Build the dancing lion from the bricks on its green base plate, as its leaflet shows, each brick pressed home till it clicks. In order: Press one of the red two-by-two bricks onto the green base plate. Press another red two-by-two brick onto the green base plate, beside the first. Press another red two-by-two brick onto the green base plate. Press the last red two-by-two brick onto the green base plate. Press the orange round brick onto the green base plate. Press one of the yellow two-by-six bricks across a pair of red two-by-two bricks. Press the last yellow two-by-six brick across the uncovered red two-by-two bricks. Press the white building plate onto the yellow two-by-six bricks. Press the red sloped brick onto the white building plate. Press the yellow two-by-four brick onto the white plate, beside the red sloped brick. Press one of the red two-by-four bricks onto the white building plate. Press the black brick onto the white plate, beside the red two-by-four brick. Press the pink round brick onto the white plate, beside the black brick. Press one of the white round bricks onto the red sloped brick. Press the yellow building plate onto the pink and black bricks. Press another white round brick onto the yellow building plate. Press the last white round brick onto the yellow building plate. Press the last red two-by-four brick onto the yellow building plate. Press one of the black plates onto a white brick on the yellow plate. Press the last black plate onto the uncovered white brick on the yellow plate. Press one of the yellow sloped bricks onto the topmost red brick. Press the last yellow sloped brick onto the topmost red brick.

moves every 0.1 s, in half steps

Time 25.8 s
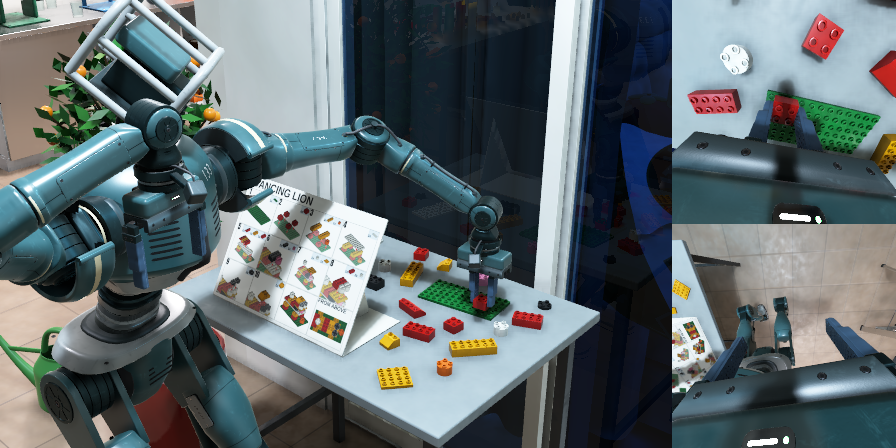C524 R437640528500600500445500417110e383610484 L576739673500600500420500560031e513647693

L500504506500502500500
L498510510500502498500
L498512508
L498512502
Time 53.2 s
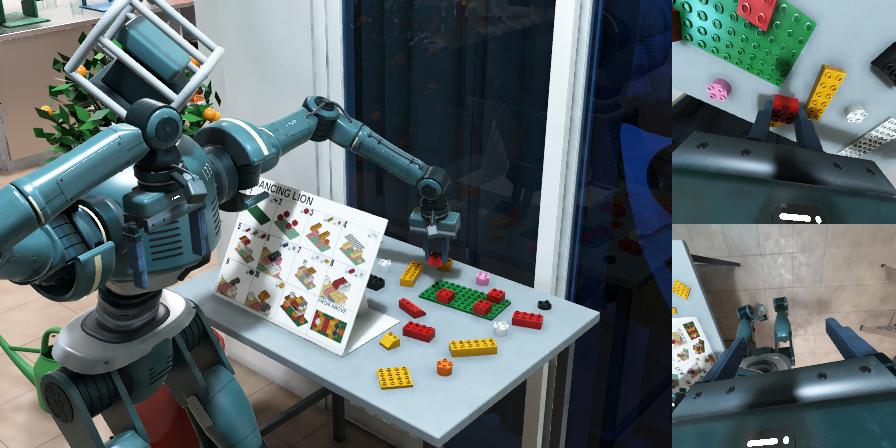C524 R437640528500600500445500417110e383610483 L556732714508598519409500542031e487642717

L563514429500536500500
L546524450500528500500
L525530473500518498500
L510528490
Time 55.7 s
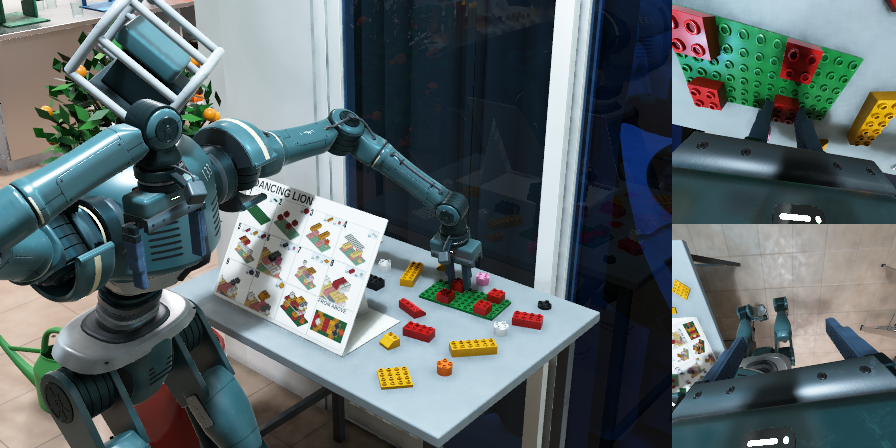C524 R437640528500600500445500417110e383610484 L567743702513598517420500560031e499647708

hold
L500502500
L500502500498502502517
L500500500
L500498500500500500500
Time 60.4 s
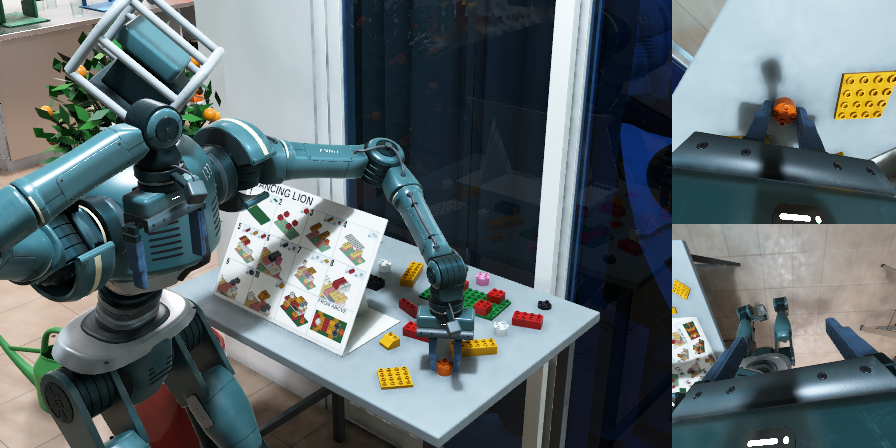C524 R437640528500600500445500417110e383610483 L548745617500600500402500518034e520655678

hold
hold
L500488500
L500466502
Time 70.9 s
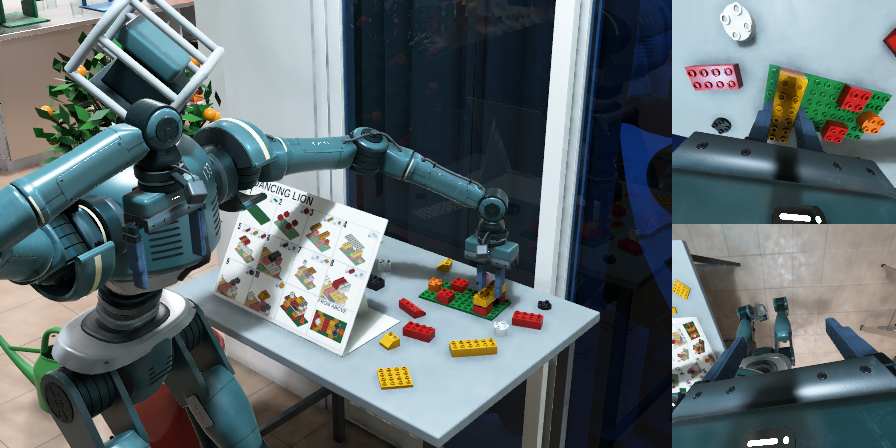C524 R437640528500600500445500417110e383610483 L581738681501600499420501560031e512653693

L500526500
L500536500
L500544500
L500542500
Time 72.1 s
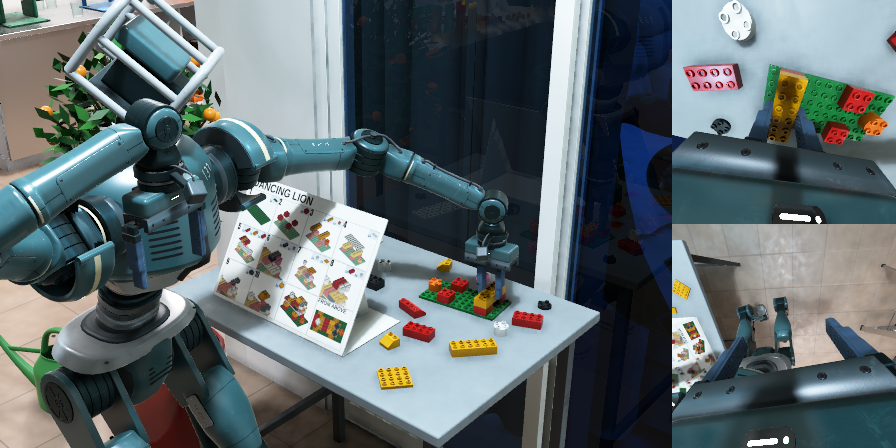C524 R437640528500600500445500417110e383610483 L581739681501600499420501560031e513654692

L500500500
hold
hold
L498496500
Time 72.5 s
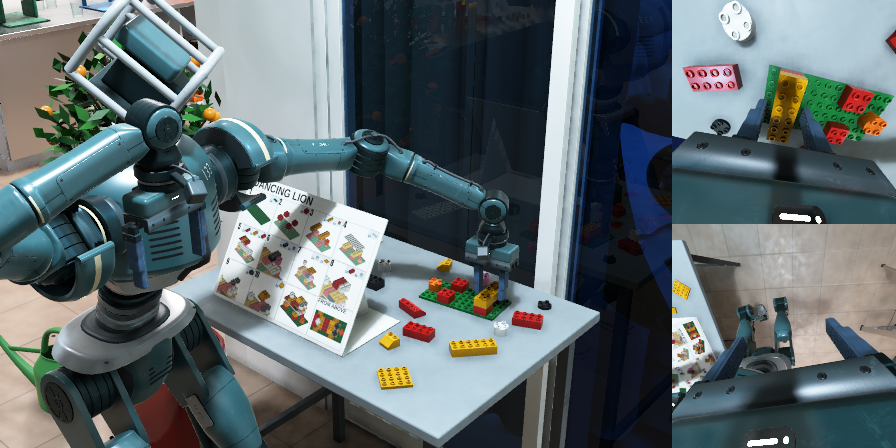C524 R437640528500600500445500417110e383610483 L581739681500600499420501560048e513654692

L500492500
L500476500500504500500
L496462492500508500500
L484464459500524500500
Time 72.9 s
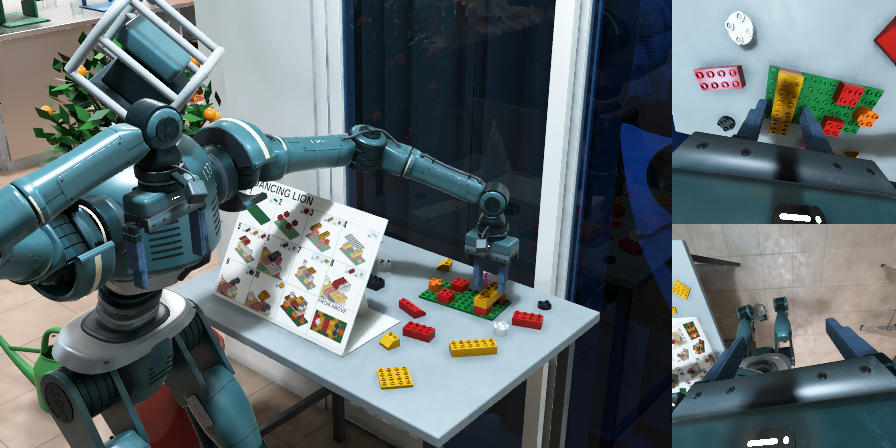C524 R437640528500600500445500417110e383610483 L580733679500600499423501563048e512652694

L472476421500542500500e498478508
L465494397500554500500e504486498
L461506394502556500500
L461514392502556500500
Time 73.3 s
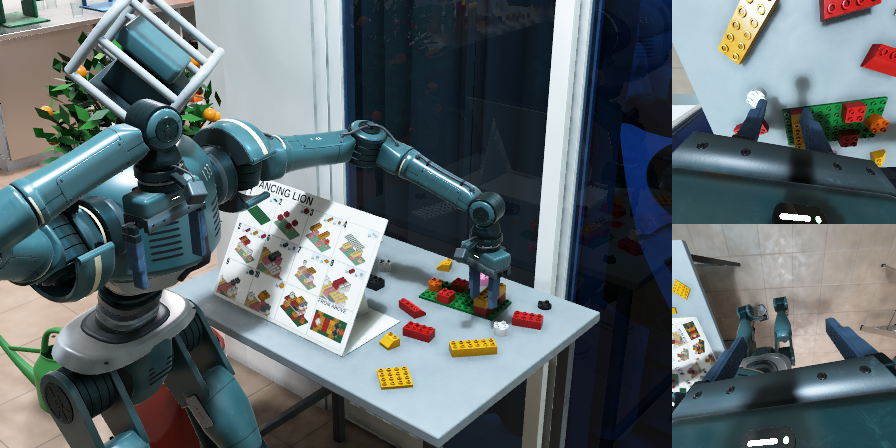C524 R437640528500600500445500417110e383610484 L573732658500600500452500588048e512650694

L463514394500554500500
L468514405500548502500
L472512419500542502500
L477510439500532500500
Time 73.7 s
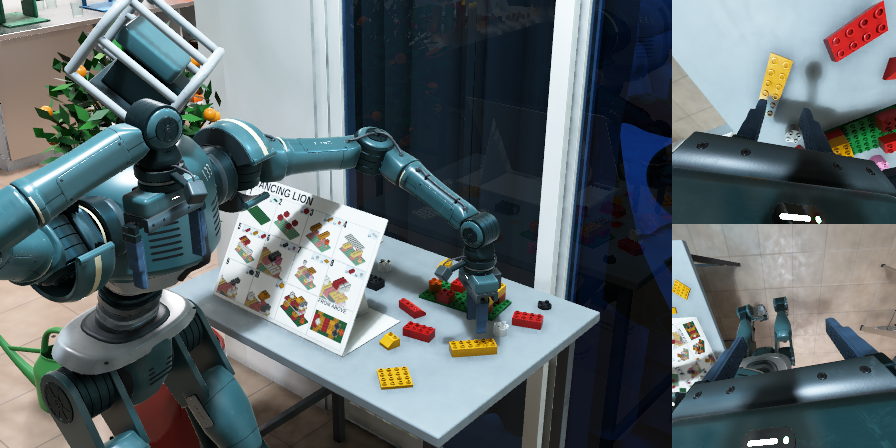C524 R437640528500600500445500417110e383610484 L566735640500600500484500599048e516652688

L482506457500522500500
L491504478500512500500
hold
hold
hold
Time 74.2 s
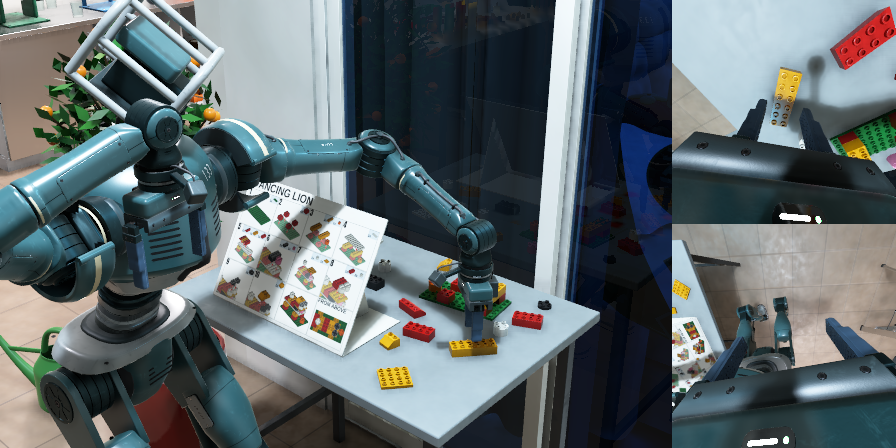C524 R437640528500600500445500417110e383610484 L565736635500600500492500600048e517652686

L502526500
L502552498
L502554498
L502534498e503508488
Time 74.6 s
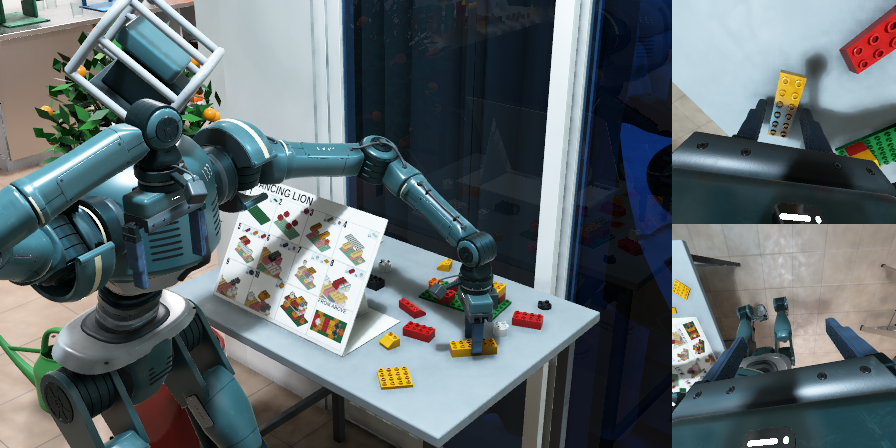C524 R438640528500600500445500417110e383610484 L565743635500600500491500600048e517656683

L500516500e504502492
Le502498498
hold
hold
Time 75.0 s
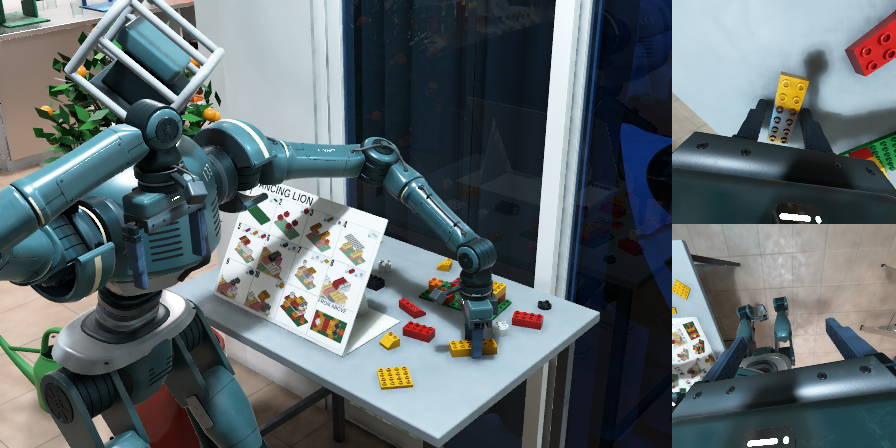C524 R437640528500600500445500417110e383611484 L565746635500600500491500600048e518656683

L500498500500498500460
L500498500500500500460
L500500500500500500460
L500500500500500500466
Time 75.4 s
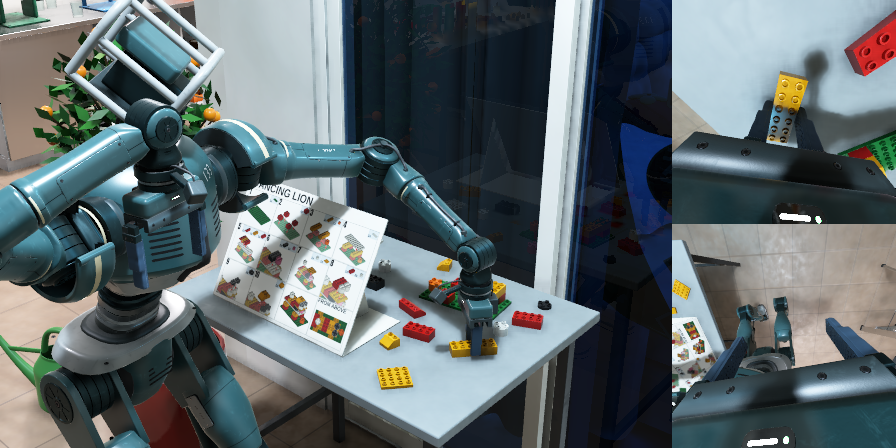C524 R437640528500600500445500417110e383610484 L565745635500600500491500600031e518656683

hold
hold
L500496500
L500478500
L500458506500496500500
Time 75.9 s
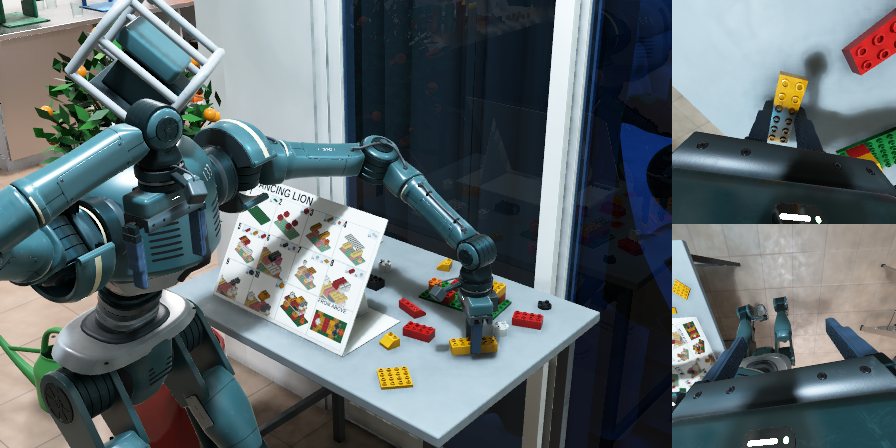C524 R437640528500600500445500417110e383611484 L565742635500600500491500600031e518655683

L500448534500484500500
L497452566500470500500
L494464588500462500500
L492478598500460500500
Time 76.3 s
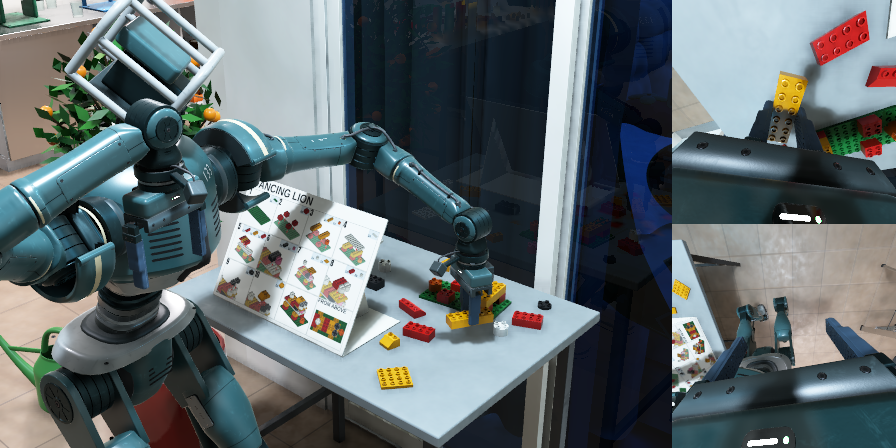C524 R437640529500600500445500417110e383611484 L564733649500600500469500595031e513651693

L495486604500460500500
L495490606500462502500
L493490604500462502500
L493490604500460500500
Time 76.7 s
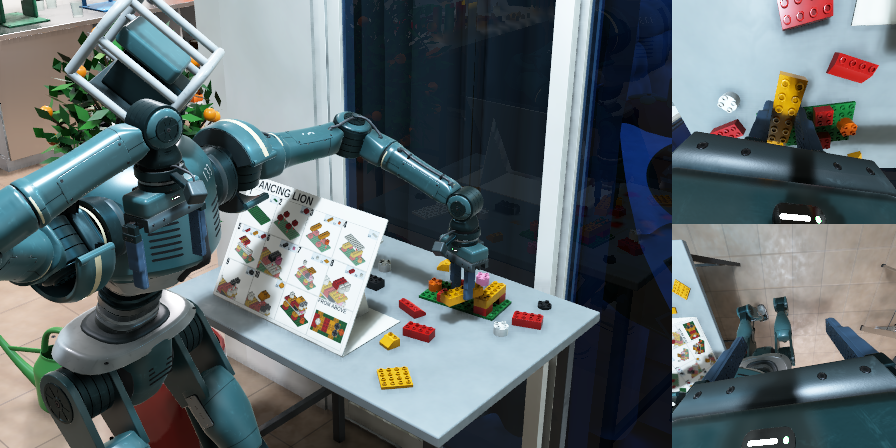C524 R437640528500600500445500417110e383611484 L563731671500600500444500583031e504648704

L495490602500460500500
L495496600500462500500
L496506586500466500500
L497514570500472500500
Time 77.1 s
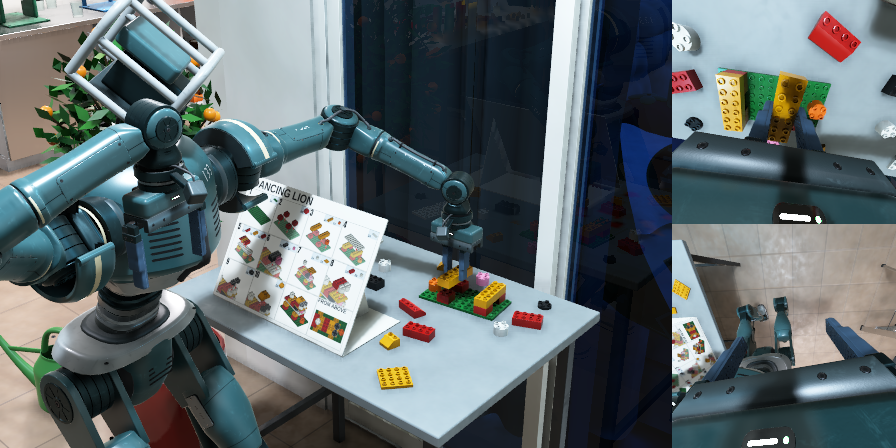C524 R437640528500600500445500417110e383611484 L562731691500600500424500565031e497645711

L498524544500482500500
L499528520500490500500
L500520504
hold
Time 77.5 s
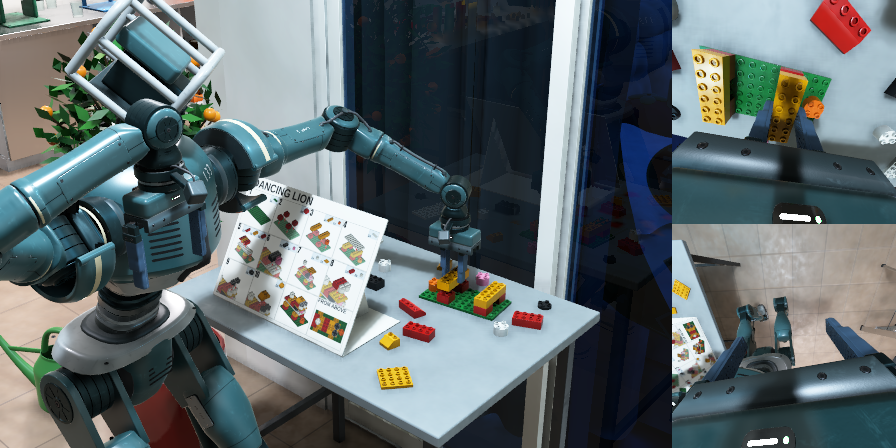C524 R437640528500600500445500417110e383611484 L562735695500600500420500560031e497646710

hold
hold
L500502500
L500504500
L500508500
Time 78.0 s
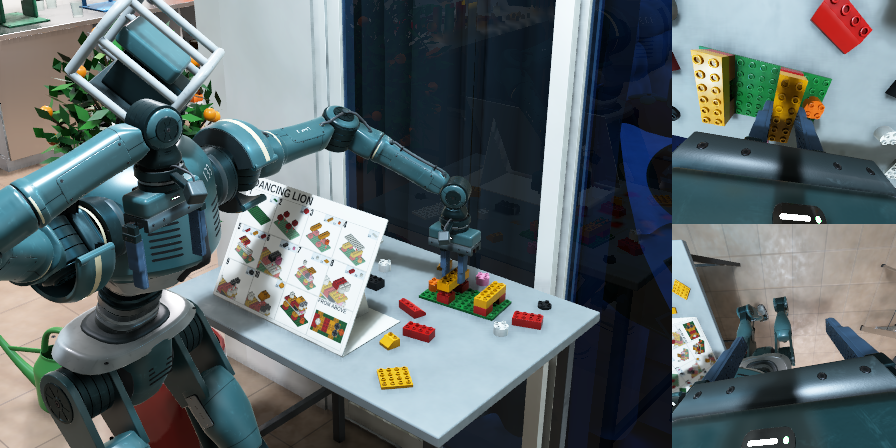C524 R437640528500600500445500417110e383611484 L562735695500600500420500560031e497646710

L500510500
L498512500
L500512500
L500518500
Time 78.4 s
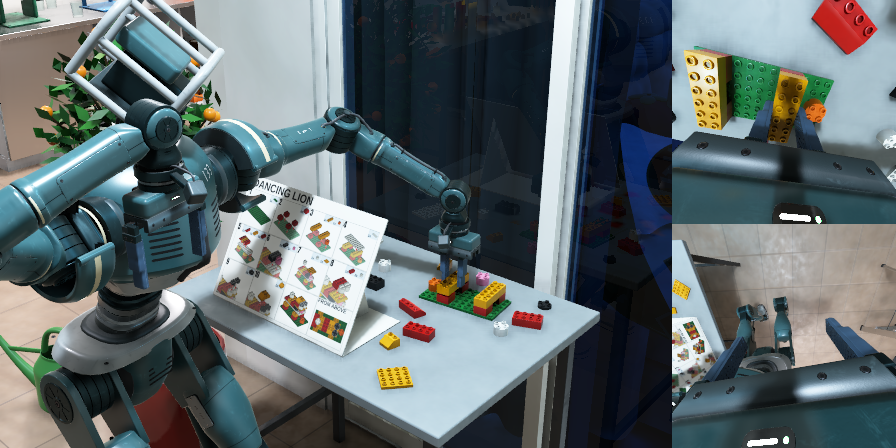C524 R437640528500600500445500417110e383610484 L562738695500600500420500560031e498647710

L500526500
L500534500
L500540500
L500538500
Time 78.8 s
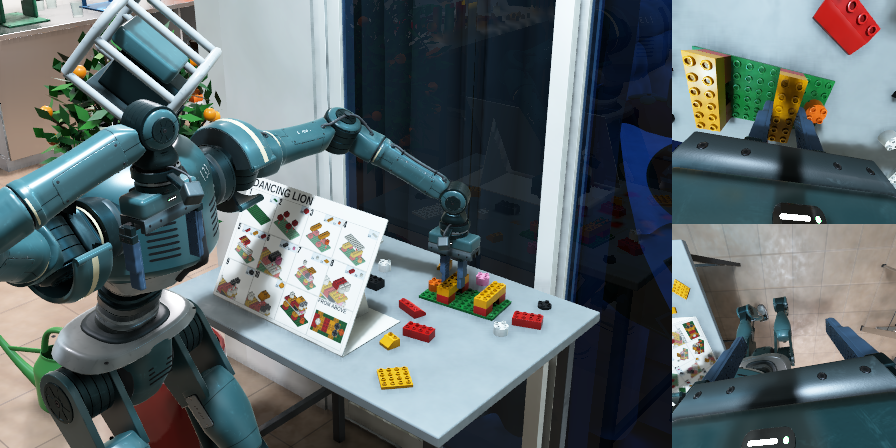C524 R436640528501600500445500417110e383610484 L562739695500600500420500560031e499647709

L500536500
L500522500
L500508500
L500504500
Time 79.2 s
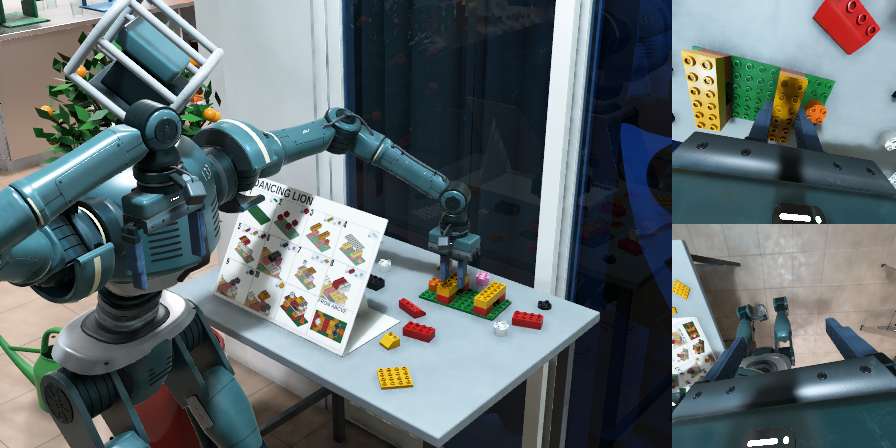C524 R437640528500600500445500417110e383611484 L562739695500600500420500560031e498647709

hold
hold
hold
L500502500500500502530
L500500500
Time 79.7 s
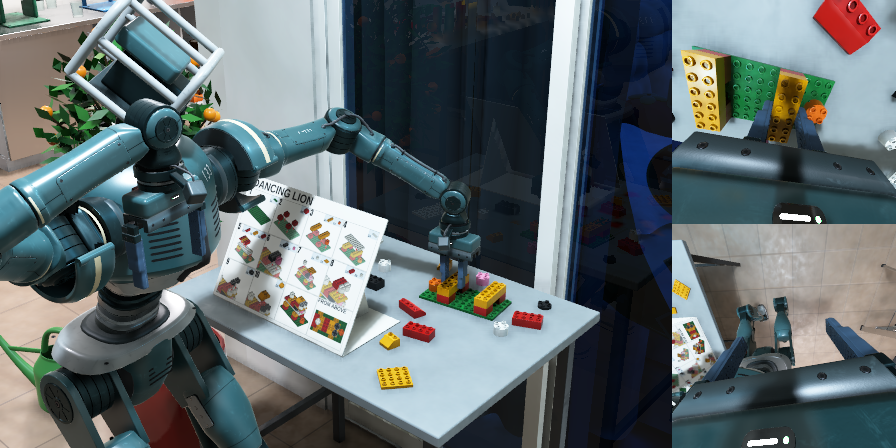C524 R437640528500600500445500417110e383611484 L562739695500600500420500560037e498647709

hold
L500496498
hold
L500494500
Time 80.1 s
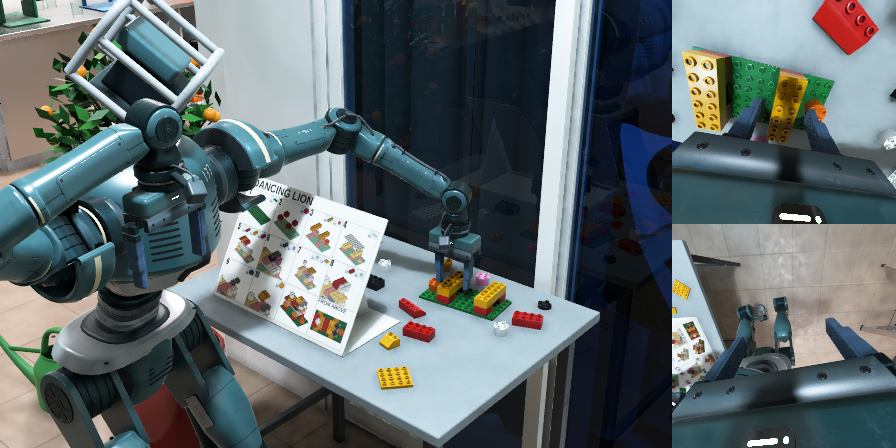C524 R437640528500600500445500417110e383610484 L562738695499600500420499560061e498647709

L498480502
L494464506
L475462527
L454470552500498500500
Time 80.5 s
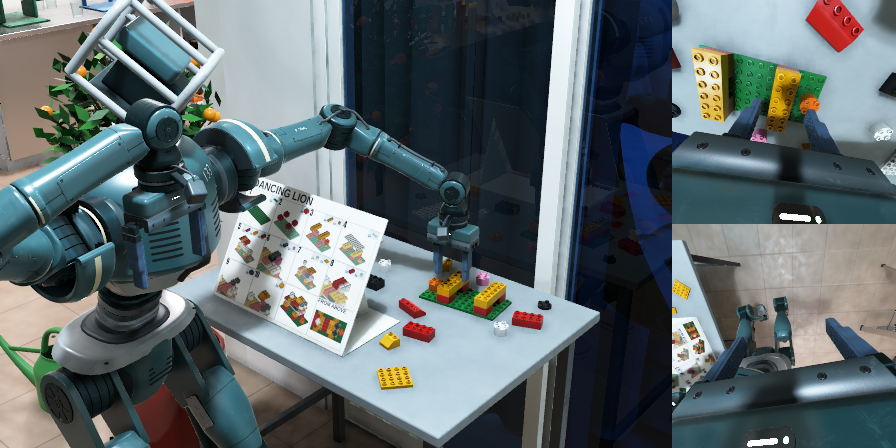C524 R437640528500600500445500417110e383610484 L560732697500600500420500560061e494645712

L439484573500496500500
Re500500498 L433496577498496500500e436480537
L432506579498496500500
L431510577500496500500
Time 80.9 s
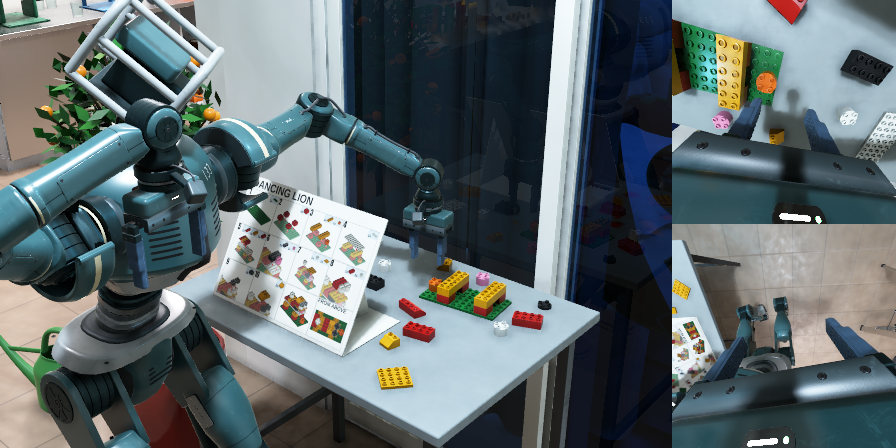C524 R437640528500600500445500417110e383610483 L547730712500600499418500558061e481640720

L432510581502496500500
L432508579500496500500
L432510579500496500500
L432510579500496500500e447496514
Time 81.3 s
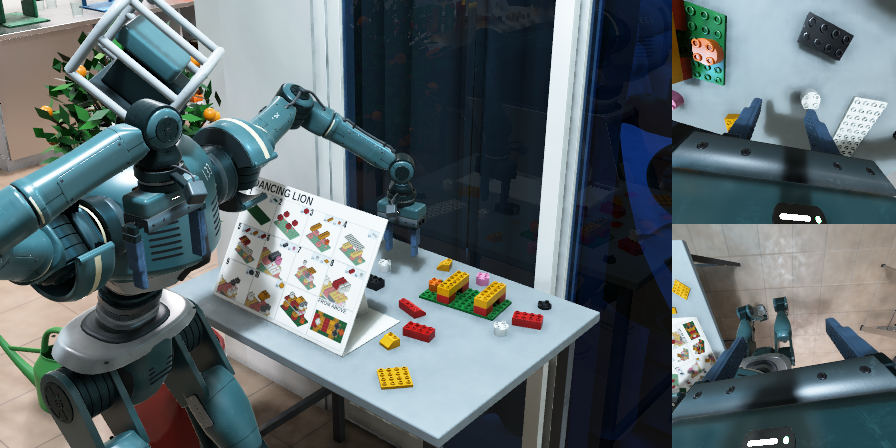C524 R437640528500600500445500417110e383610483 L532732729500600500417500555061e470636724

L432508579500496500500e453498512
L432508579500496500500e452502510
L432508579500496502500e462504508
L435508575500496500500
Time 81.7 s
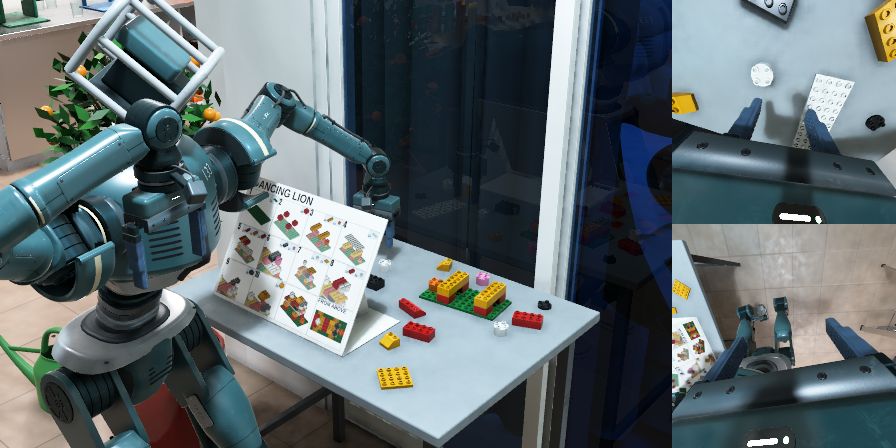C524 R437640528500600500445500417110e383610483 L518734746500600500415500553061e460636726

L443508567500496500500
L451506558500496500500
L464506544
L473504531
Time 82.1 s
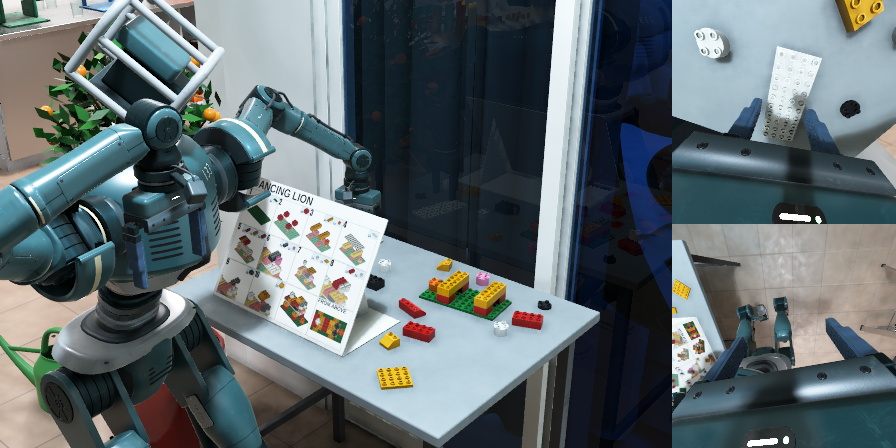C524 R437640528500600500445500417110e383610483 L508735758500600500414500551061e454638727

L487502515
hold
hold
L510512500
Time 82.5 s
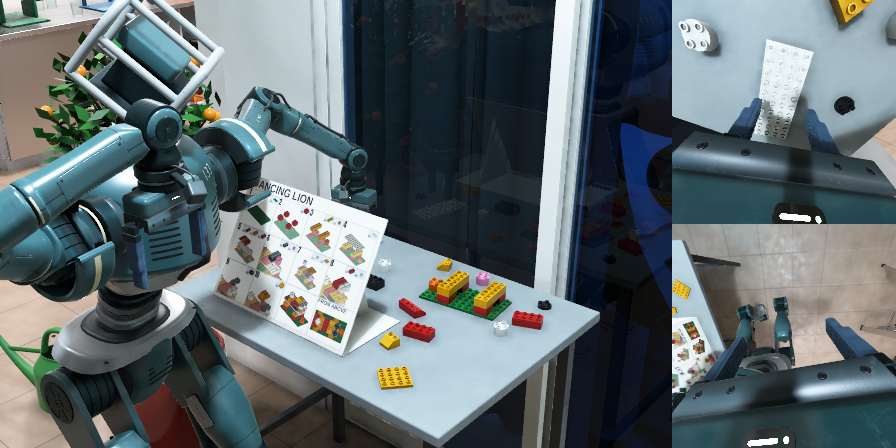C524 R437640528500600500445500417110e383610483 L506735760500600500414500551061e453639727

L518524499
L516530497
L506526498
L500522500
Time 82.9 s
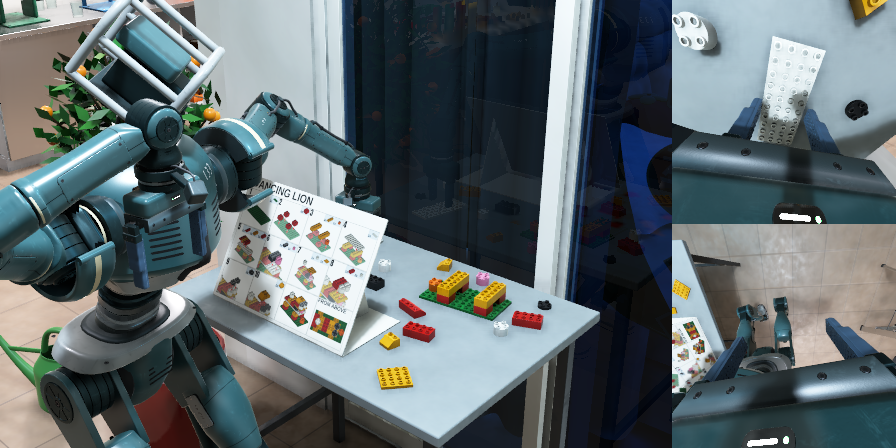C524 R437640528500600500445500417110e383610483 L508741760500600500414500551061e457642727

L500518500
L502514500
L502512500
L500508500
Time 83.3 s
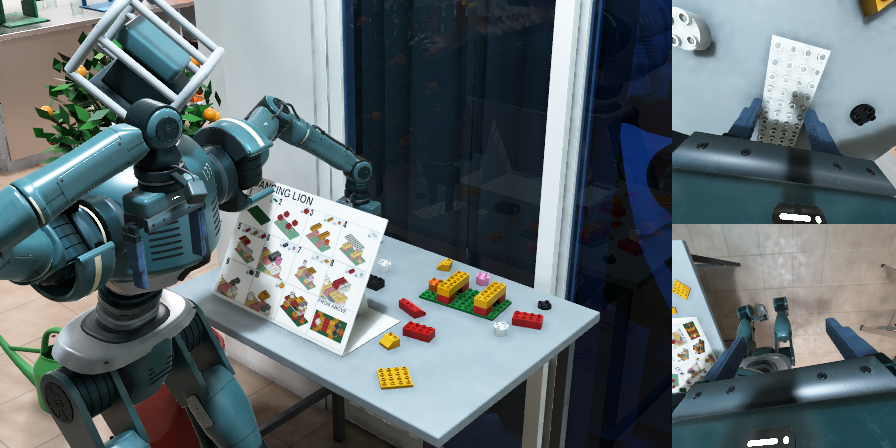C524 R437640528500600500445500417110e383610483 L509744760500600500414500551061e459644727

hold
hold
L500500500500500500460
L500500500500500500460
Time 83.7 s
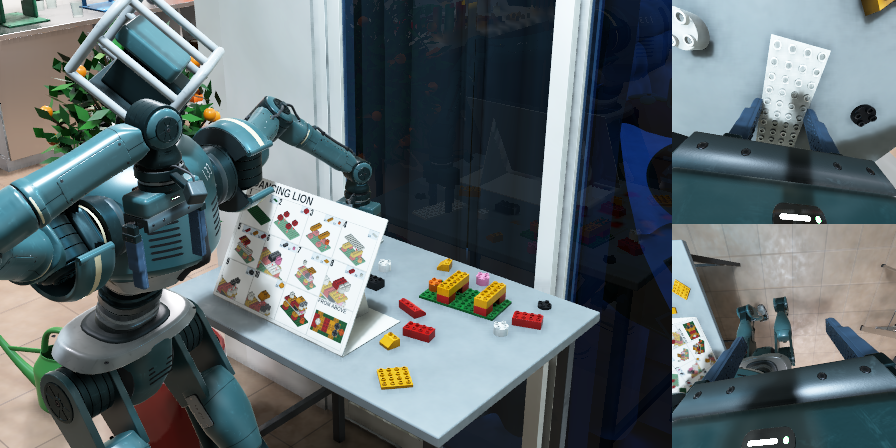C524 R437640528500600500445500417110e383610483 L508744760500600500414500551057e459644727

L500500500500498500460
L500500500500498500490
L500488500500500500490
L500466500500500500490
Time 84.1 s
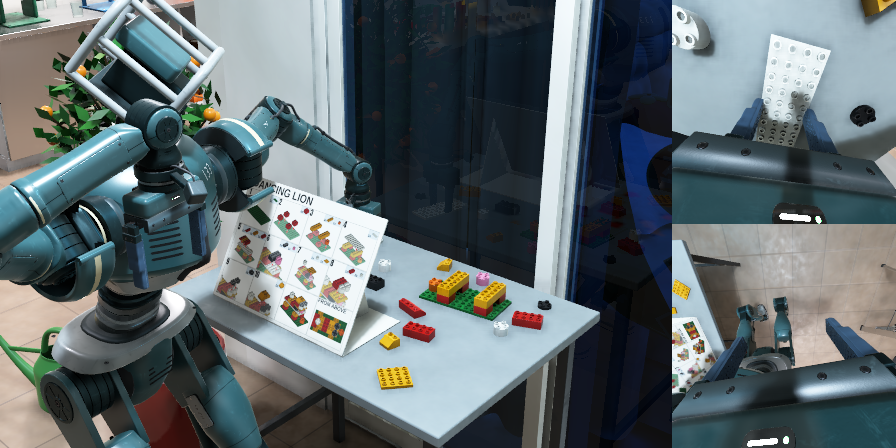C524 R437640528500600500445500417110e383610483 L509743760500600500413500550057e458644727

L511450485500490500500
L534448460500472500500
L555458437500460500500
L567470425500456500500
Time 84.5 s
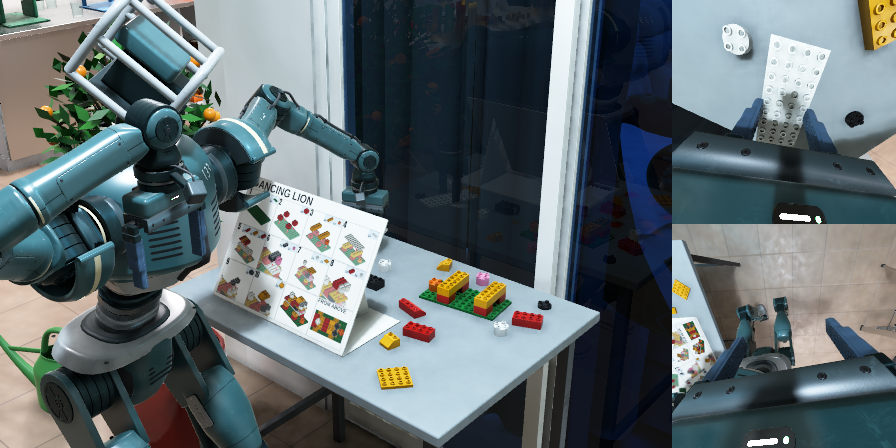C524 R437640528500600500445500417110e383610483 L515733753500600500406500535057e459636726

L569480423500456500500
L570486421498454500500
L570488419498454500500
L572486419500454500500
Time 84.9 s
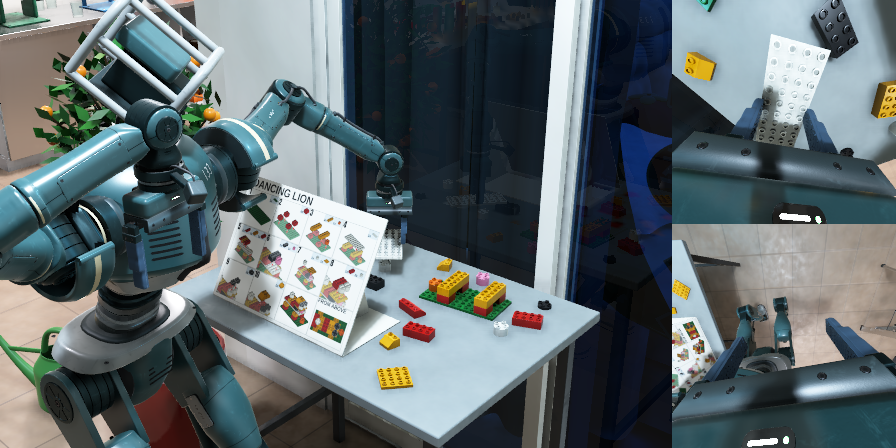C524 R437640528500600500445500417110e383610483 L529730736500600500400500503057e468634725

L572486421500454500500
L570486419500454500500
L570488419500454500500
L570488419500454500500
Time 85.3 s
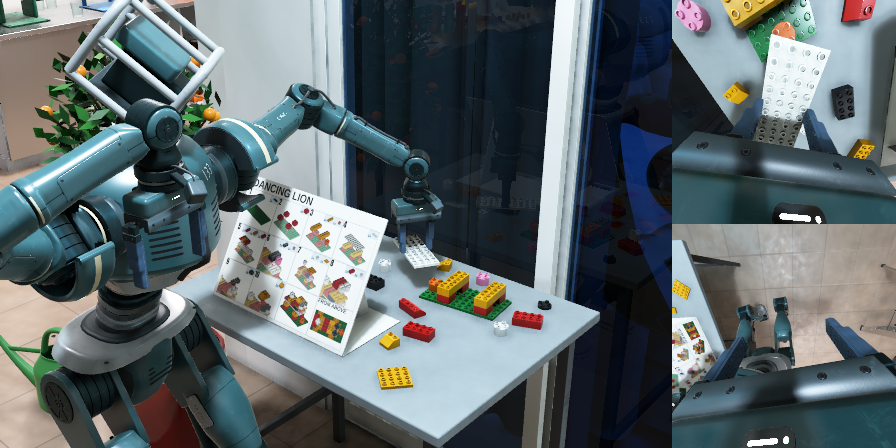C524 R437640528500600500445500417110e383610483 L544727719500600500404500471057e479636721

L570488421500454500500
L570486421500454500500
L572488421500456498500
L570490421500456498500
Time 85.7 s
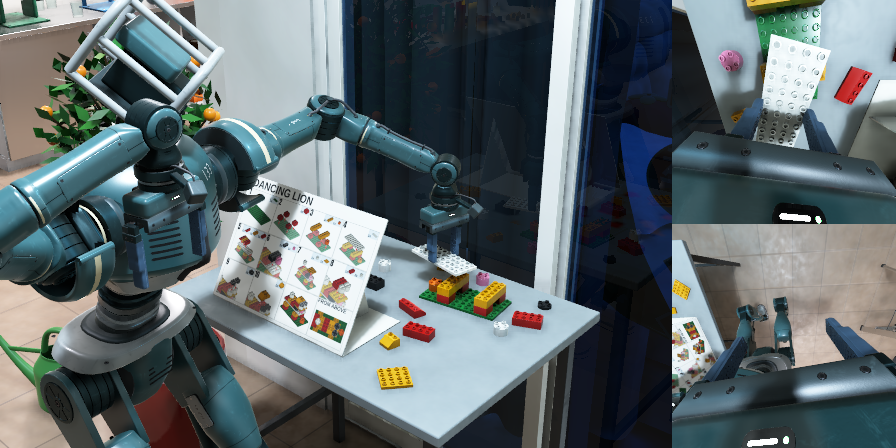C524 R437640528500600500445500417110e383610483 L559725702500600500419500441057e491642715

L565496425500458500500
L557506435500462500500
L540518454500472500500
L521528477500484498500
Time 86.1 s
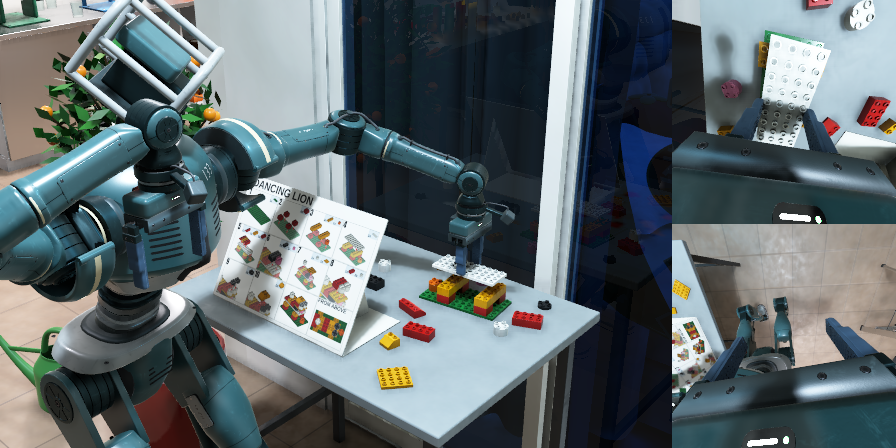C524 R437640528500600500445500417110e383610483 L571726689499600500437500422057e502648706

L508526494500492498500
hold
hold
L500500500
hold
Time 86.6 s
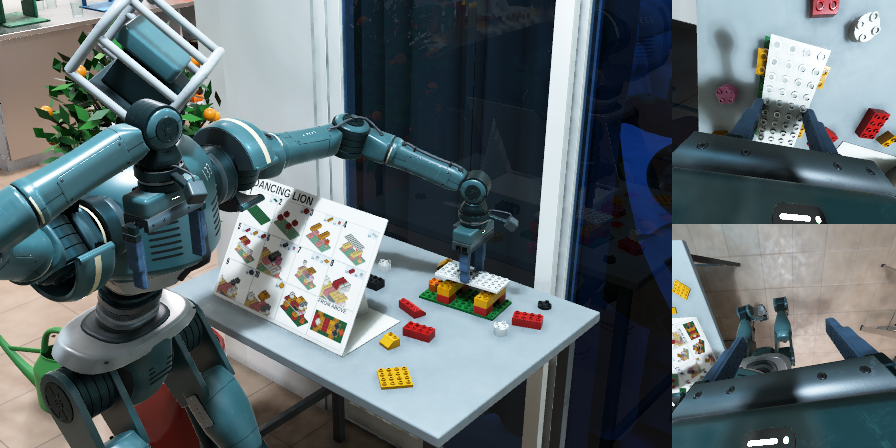C524 R437640528500600500445500417110e383610483 L572730688500600500440500420057e503649705

L500502500
L500506498
L500510498498500502500
L500512500
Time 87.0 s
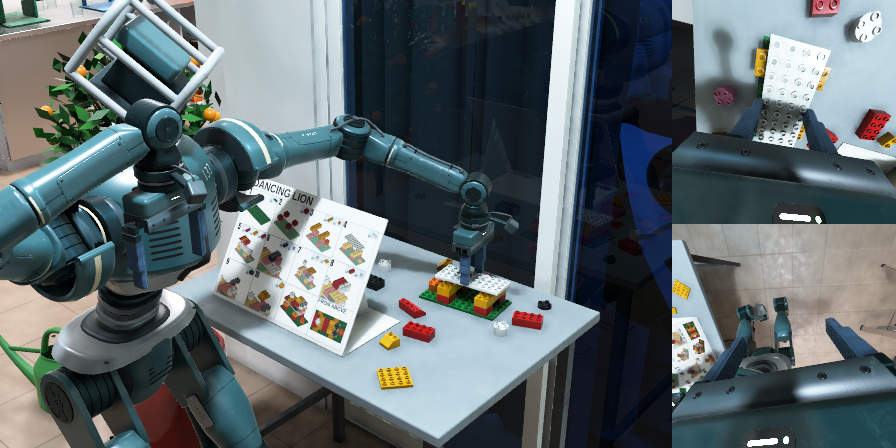C524 R437640528500600500445500417110e383610483 L572731688499600500440499420057e504649704

L500508500500500500500
L500504500
hold
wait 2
L500500500
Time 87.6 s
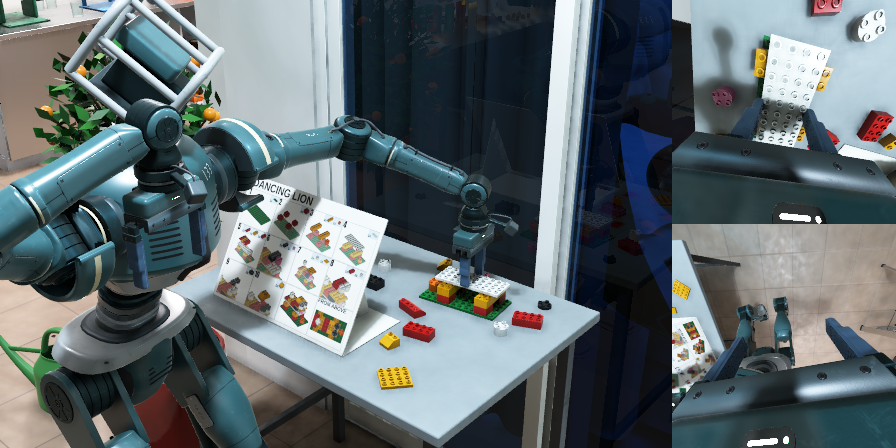C524 R437640528500600500445500417110e383610483 L572732688500600500440500420057e504650704

L500502500498500500500
L500506500
L500508500
L500516500
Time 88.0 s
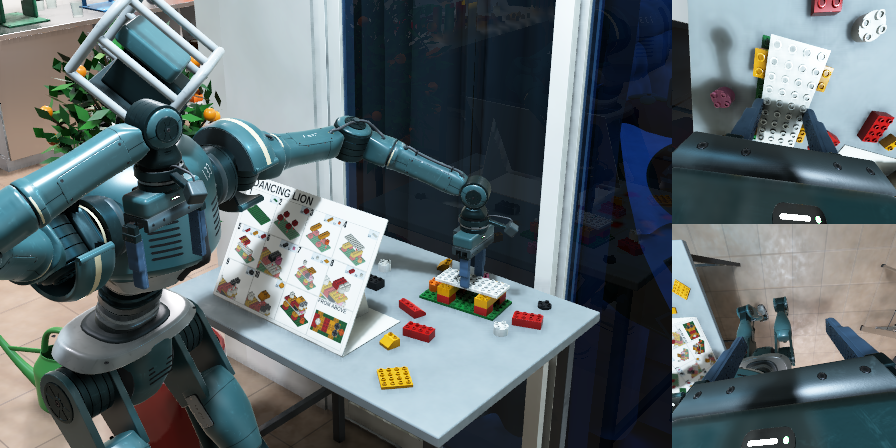C524 R437640528500600500445500417110e383610483 L572733688500600499440499420057e504650704

L500522500
L500530500
L500538500
L500540500
